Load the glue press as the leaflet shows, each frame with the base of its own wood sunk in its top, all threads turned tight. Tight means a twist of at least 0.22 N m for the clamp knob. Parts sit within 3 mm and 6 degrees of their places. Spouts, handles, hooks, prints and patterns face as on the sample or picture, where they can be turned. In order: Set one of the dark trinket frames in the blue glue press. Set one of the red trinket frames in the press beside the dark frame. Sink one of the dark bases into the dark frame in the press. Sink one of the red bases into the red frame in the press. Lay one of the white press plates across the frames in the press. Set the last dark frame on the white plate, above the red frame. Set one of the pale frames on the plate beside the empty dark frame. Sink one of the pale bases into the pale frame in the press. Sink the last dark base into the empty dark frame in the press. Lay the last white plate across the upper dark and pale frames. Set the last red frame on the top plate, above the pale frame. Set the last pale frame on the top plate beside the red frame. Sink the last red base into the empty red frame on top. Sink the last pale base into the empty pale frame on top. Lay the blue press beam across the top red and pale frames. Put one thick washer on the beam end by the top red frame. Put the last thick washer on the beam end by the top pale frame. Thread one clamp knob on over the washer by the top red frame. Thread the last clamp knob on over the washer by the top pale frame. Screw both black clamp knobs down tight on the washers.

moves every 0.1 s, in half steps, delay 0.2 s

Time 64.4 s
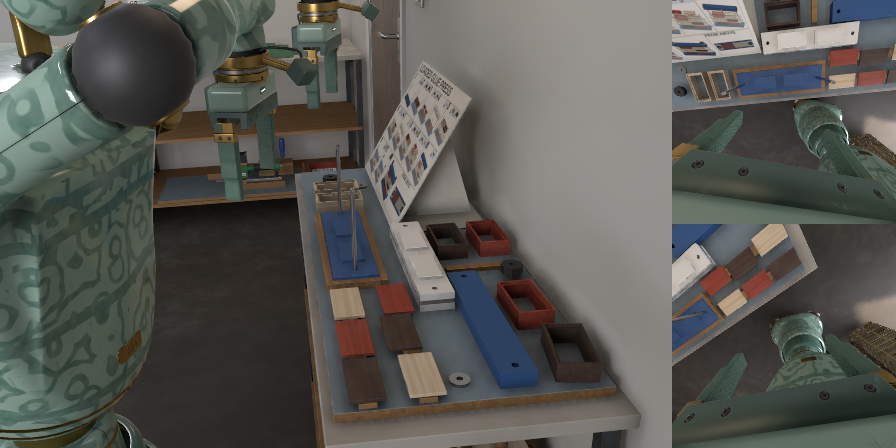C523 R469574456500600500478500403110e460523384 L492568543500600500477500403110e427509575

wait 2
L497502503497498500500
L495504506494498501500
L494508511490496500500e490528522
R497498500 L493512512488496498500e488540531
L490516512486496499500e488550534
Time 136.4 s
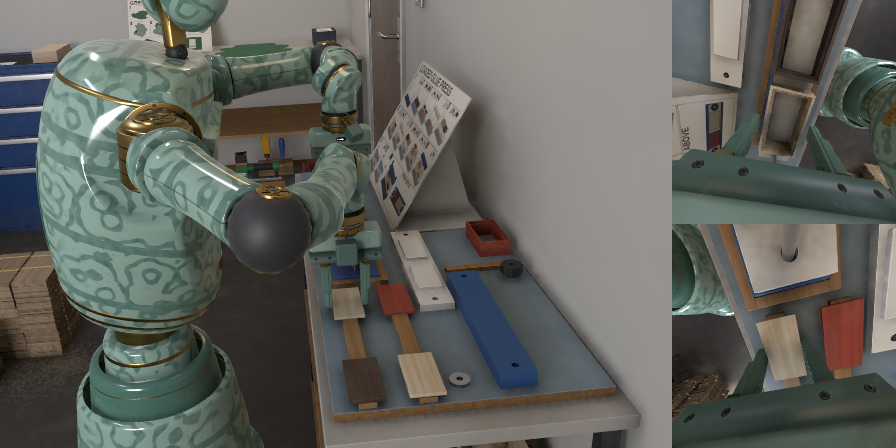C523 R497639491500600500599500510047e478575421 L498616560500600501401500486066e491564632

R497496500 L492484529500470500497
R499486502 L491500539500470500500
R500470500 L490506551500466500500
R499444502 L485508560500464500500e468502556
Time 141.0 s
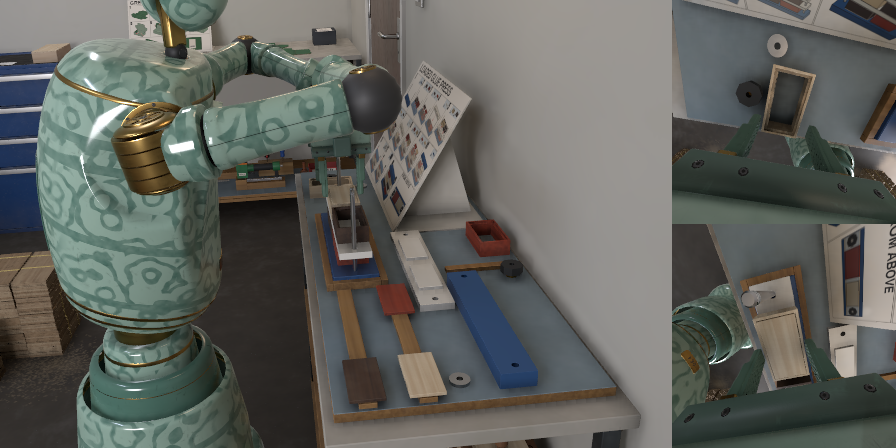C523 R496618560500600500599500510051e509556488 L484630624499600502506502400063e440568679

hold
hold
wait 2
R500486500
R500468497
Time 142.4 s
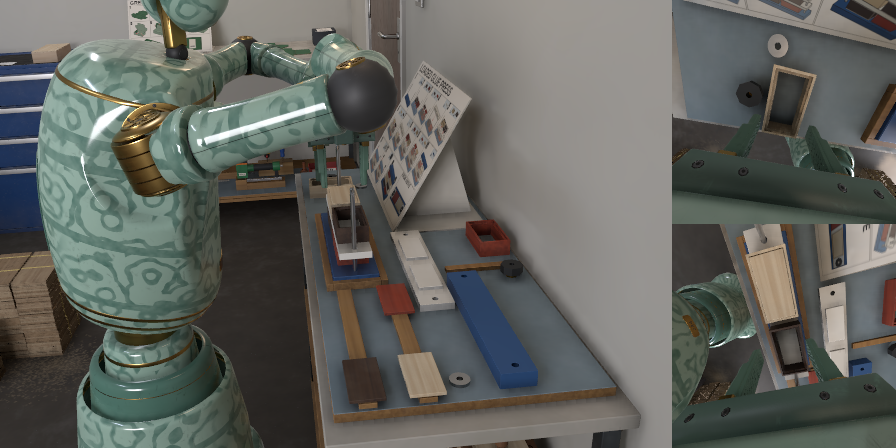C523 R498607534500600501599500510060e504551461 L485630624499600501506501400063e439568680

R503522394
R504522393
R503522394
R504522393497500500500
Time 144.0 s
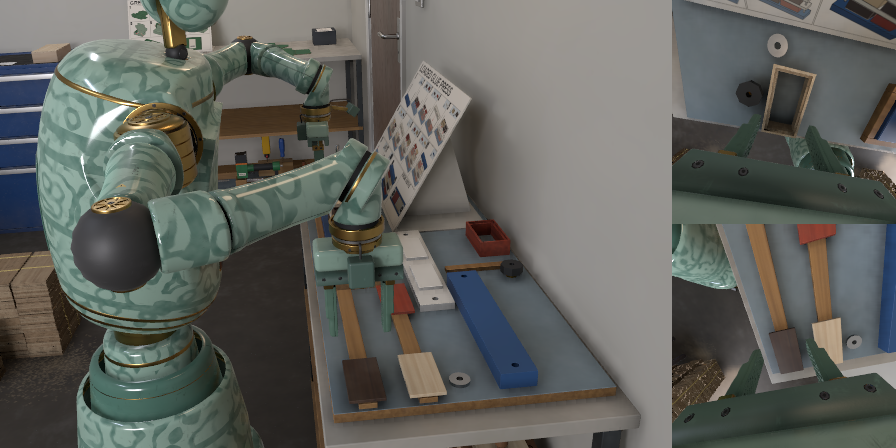C523 R502627443500600501599500510060e440571406 L484630624499600501506502400063e440568679

R502528488
R500516497498500499500
R498508499
R500504500
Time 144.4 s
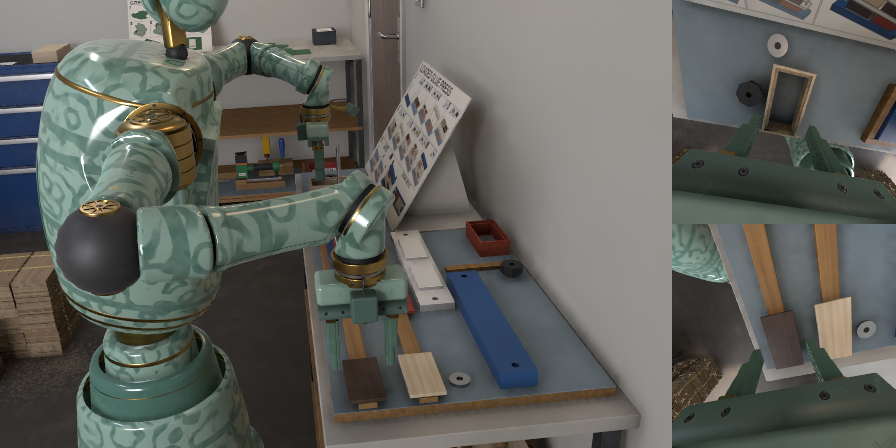C523 R503633439500600500599500511060e438572406 L484630624499600502506502400063e440568679

R500502500
hold
hold
R499508502
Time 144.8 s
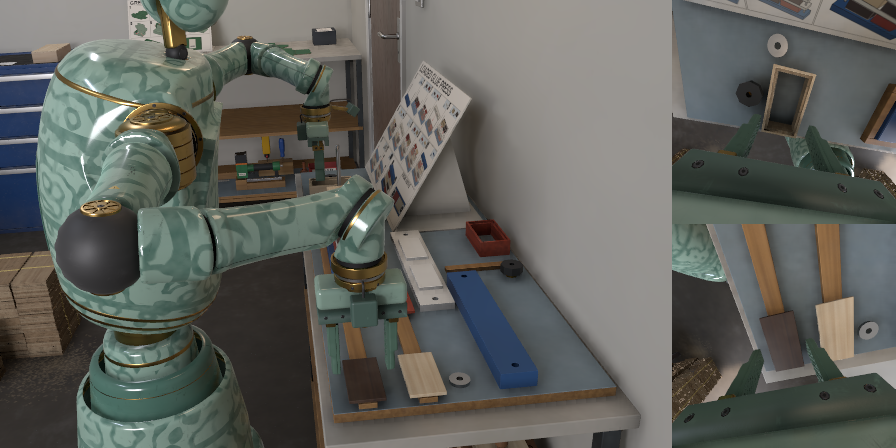C523 R503634439500600500599500511060e438572406 L484630624499600502506502400063e440568679

R499516502
R499520502
R499518502
R500512500
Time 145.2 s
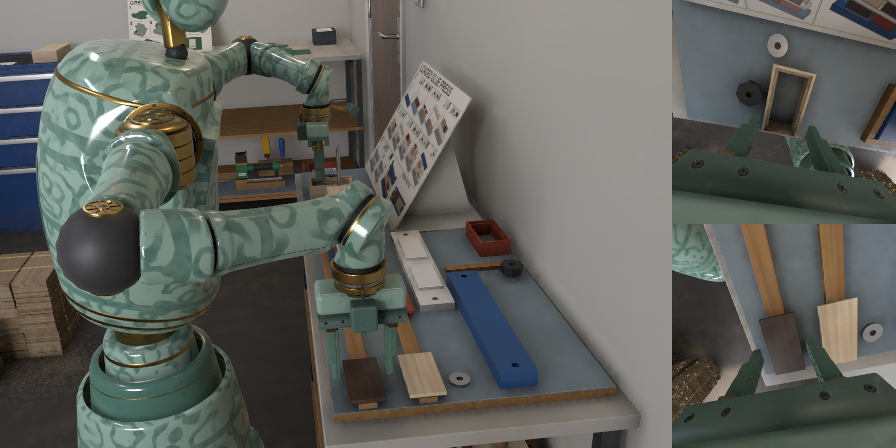C523 R503637440500600500599500510060e439572406 L484630624499600502506502400063e440568679

R500506500
R500502500
hold
hold
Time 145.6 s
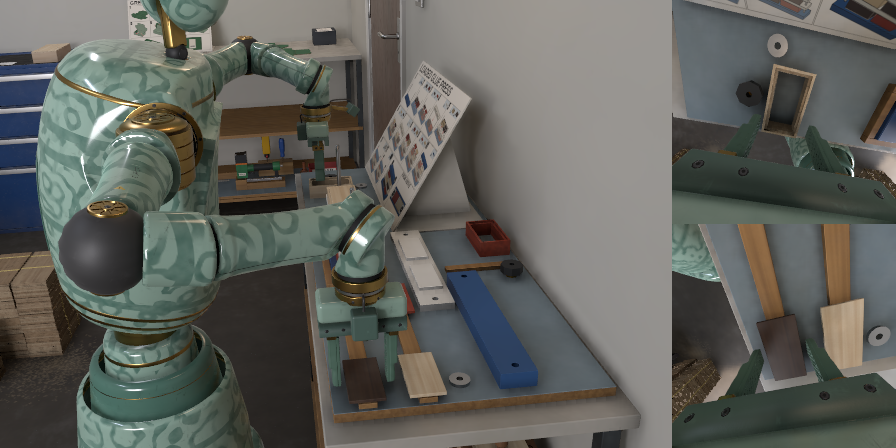C523 R503639440500600500599500511060e439572406 L484630624499600502506502400063e440568679

R500500500500500500480
hold
hold
hold
R497492500
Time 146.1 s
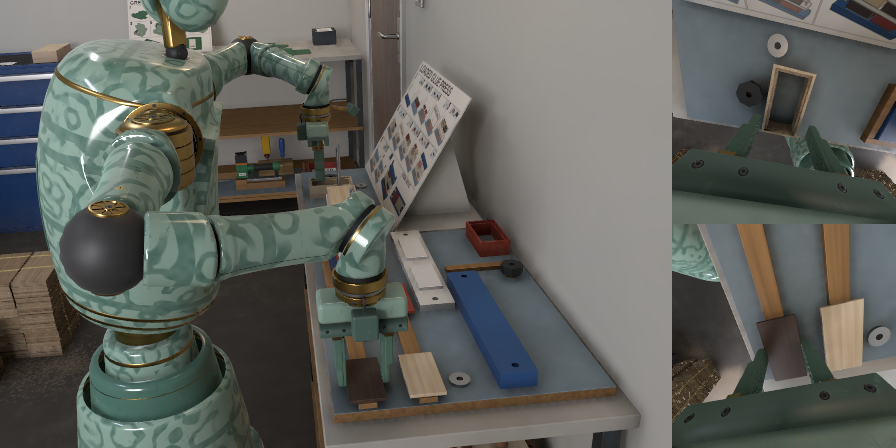C523 R503639440500600500599500511047e439572406 L484630624499600502506502400063e440568679

R497478500
R499456504
R500430513
R499414527
R498410544
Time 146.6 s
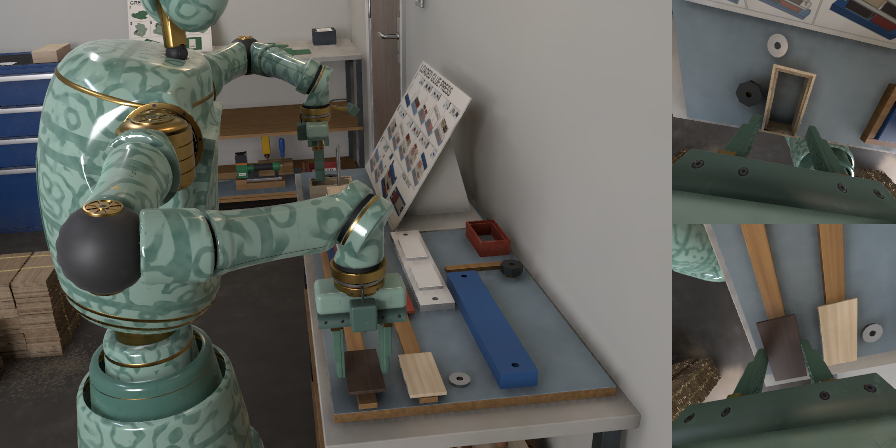C523 R503630441500600500599500510047e439571406 L484630624499600502506502400063e440568679

R498418563
R499430578
R497444590
R496456597502500501500e581482521
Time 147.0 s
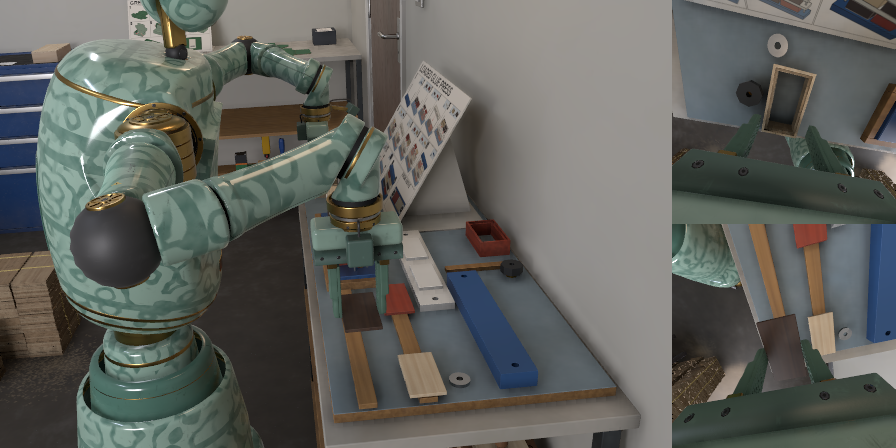C523 R502613451500600500599500510047e447569407 L484630624499600502506502400063e440568679

R497460603e587470529
R497460603
R497462600
R497462603
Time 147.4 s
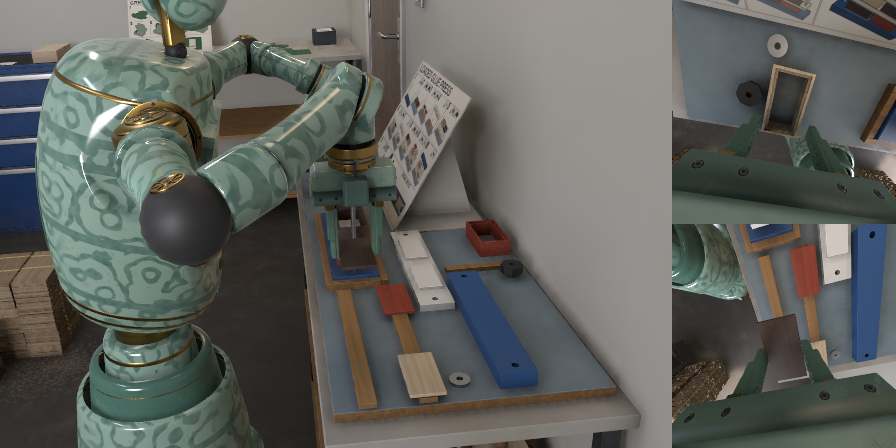C523 R502604472500600499599500510047e466564414 L484630624499600502506502400063e440568679

R495462601
R495462601
R498462601
R498462601
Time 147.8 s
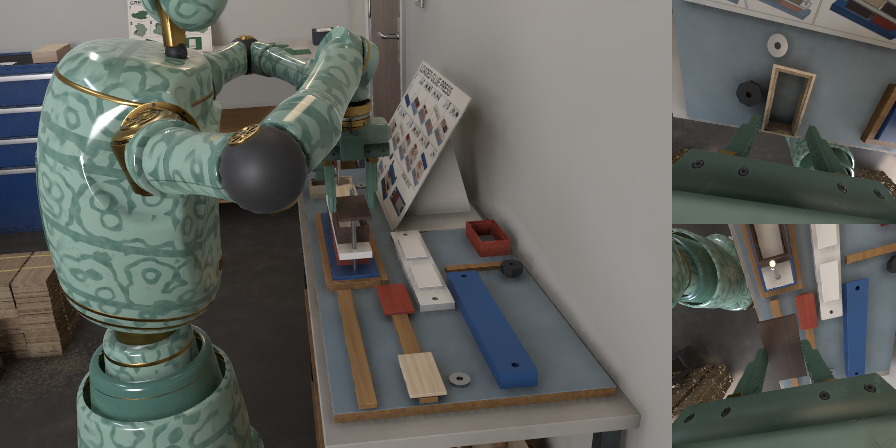C523 R501594497500600499599500510047e484554428 L484630624499600502506502400063e440568679

R497470603
R497482606
R498512596
R499550578
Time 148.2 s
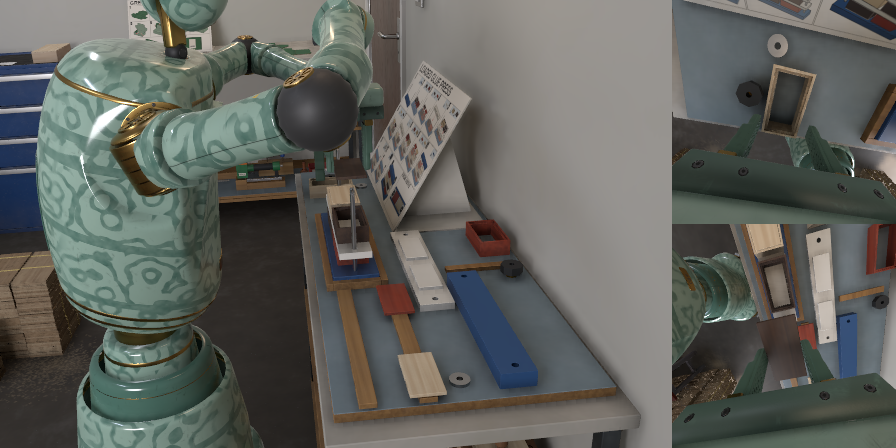C523 R500588517500600499599500510047e496544448 L484630624499600502506502400063e440568679

R500578551
R500592526
R500584510
R499562502
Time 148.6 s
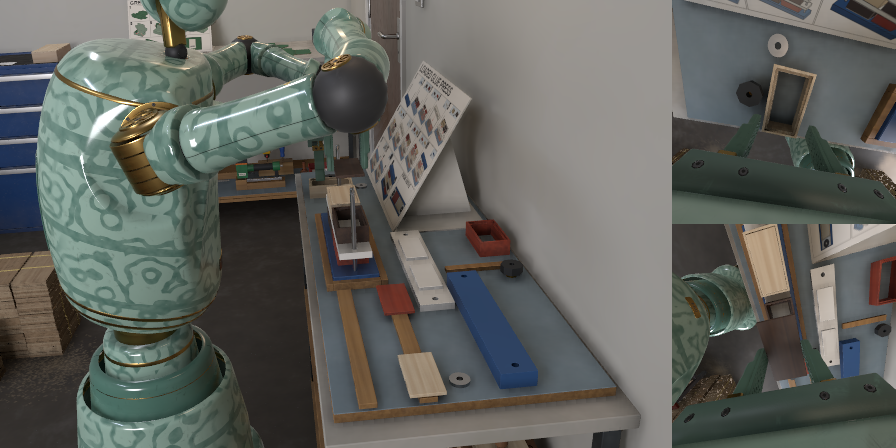C523 R500603532500600500599500510047e504552459 L484630624499600502506502400063e440568679

R498536499
R498520499
R500512500
R500506500
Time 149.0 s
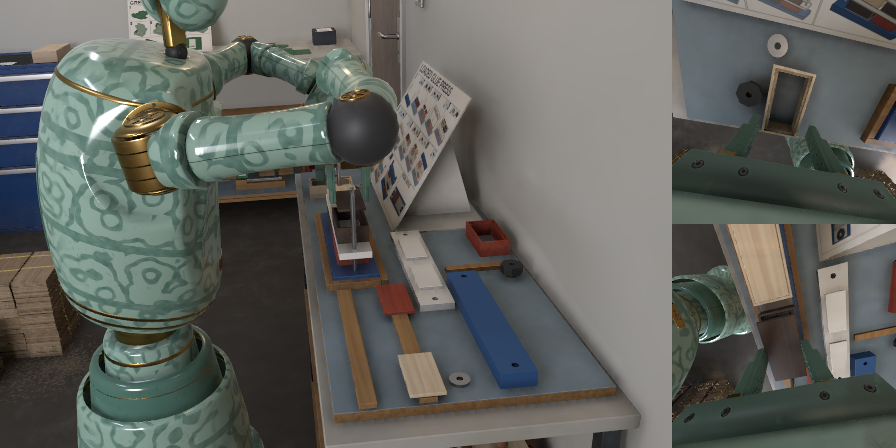C523 R499612532500600500599500510047e505559459 L484630624499600502506502400063e440568679

R500504500
hold
hold
hold
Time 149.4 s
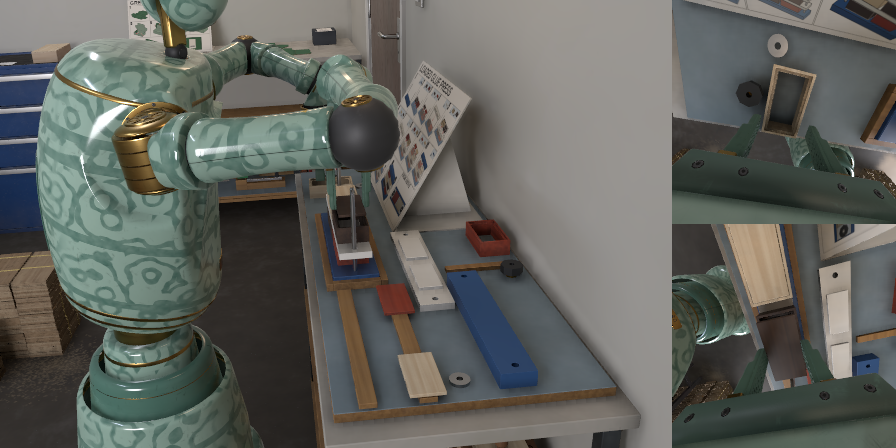C523 R500614532500600500599500510047e506560459 L484630624499600502506502400063e440568679

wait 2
R497510500
R497520500498500499500
R498518499
R498510499
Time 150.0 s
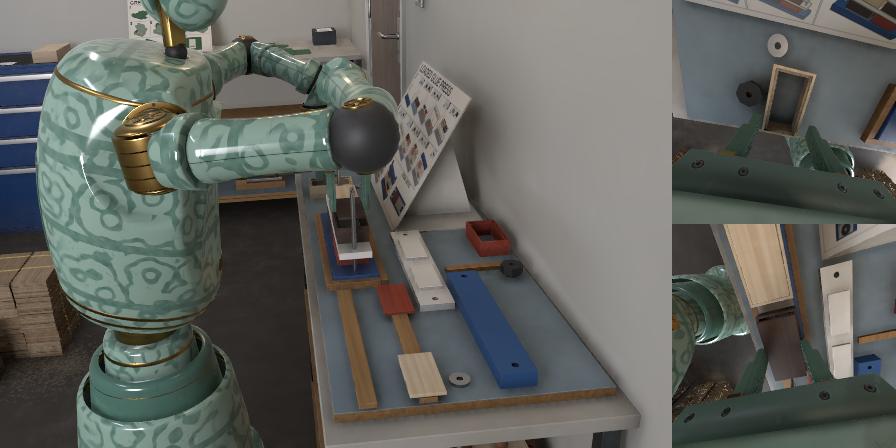C523 R499617532500600500599500511047e506562460 L484630624499600502506502400063e440568679

R498506499
hold
hold
R498500499500500500510
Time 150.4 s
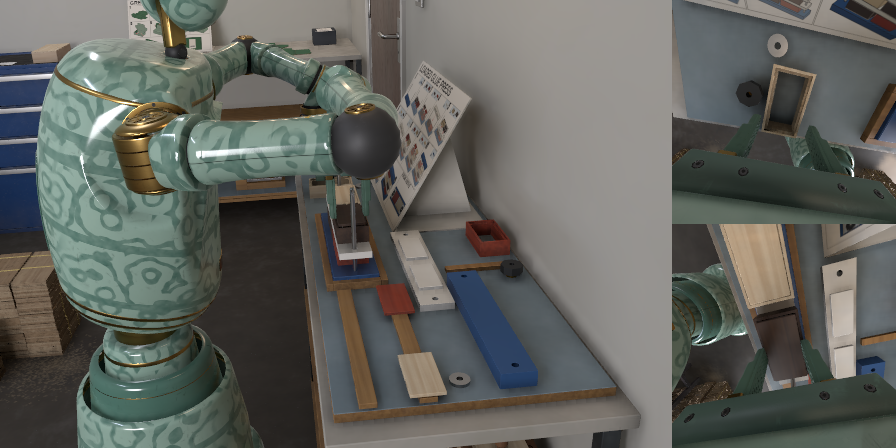C523 R499618532501600500599500510047e506563459 L484630624499600502506502400063e440568679

R498500499500500500504
hold
R500498500
hold
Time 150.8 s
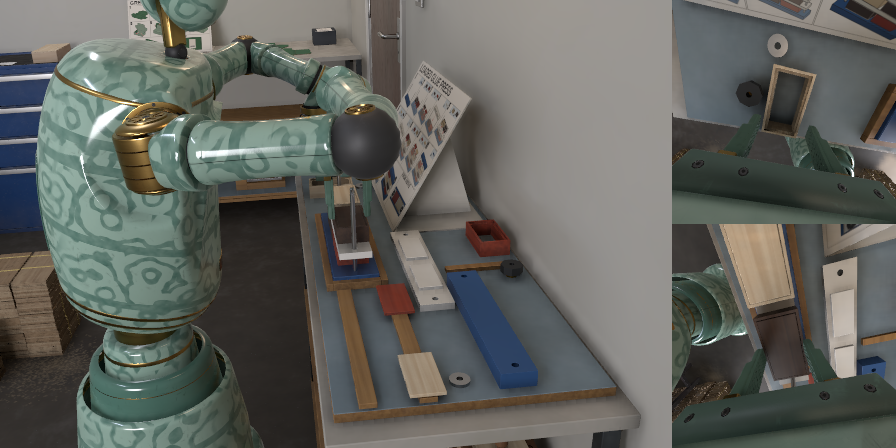C523 R499618532500600500599500510051e506563459 L484630624499600502506502400063e440568679

hold
hold
R500486500
R504472498
R528466491
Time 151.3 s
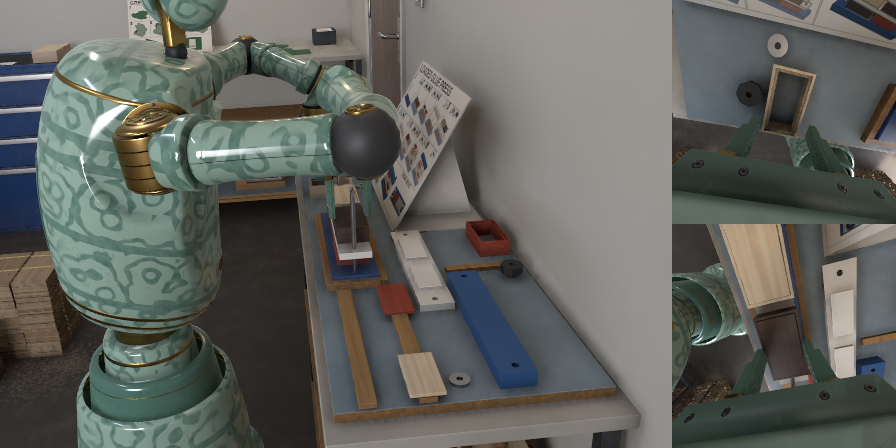C523 R500617532500600500599500510051e506562459 L484630624499600502506502400063e440568679

R555468483502500501512e494498482
R577484475e495516478
R592506469
R588532471
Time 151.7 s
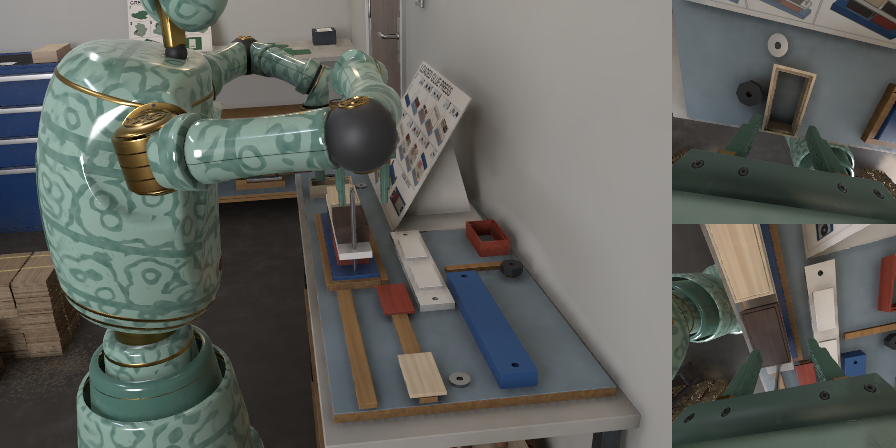C523 R511611529500600500599500511063e505561456 L484630624499600502506502400063e440569679

R575554473498500499500
R553572481
R532580489
R514566496
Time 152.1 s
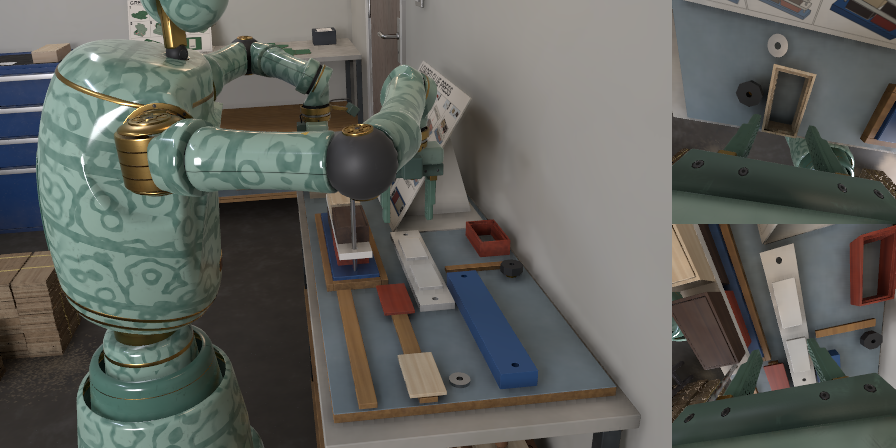C523 R527622523499600500599501511063e505571454 L484630624499600502506502400063e440568679

R503544500
R499522502
R497508500
R498502499
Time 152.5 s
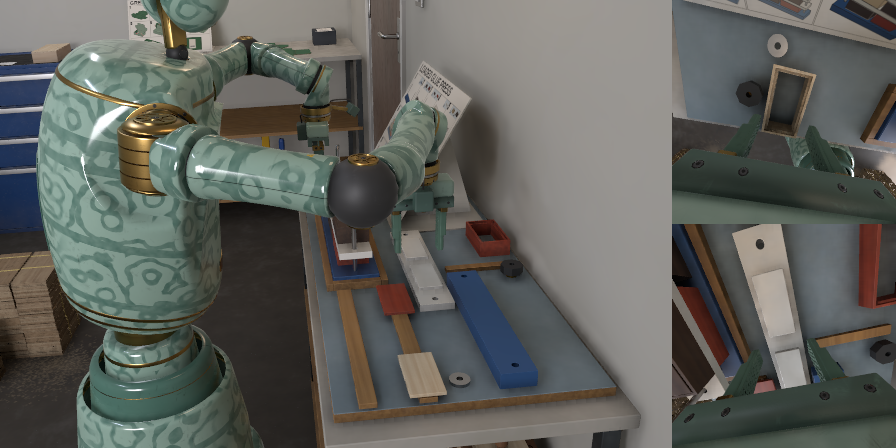C523 R529632523500600500599500511063e504578454 L484630624499600502506502400063e440568679

hold
hold
R500512500
R500524500500500497500
R498532499
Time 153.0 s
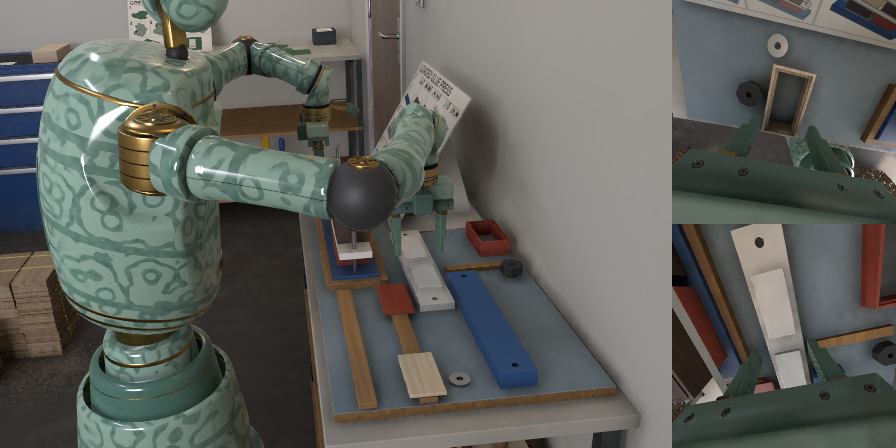C523 R529633523500600500599500511063e504579454 L484630624499600502506502400063e440568679

R498534499
R500524500
R499512502
hold
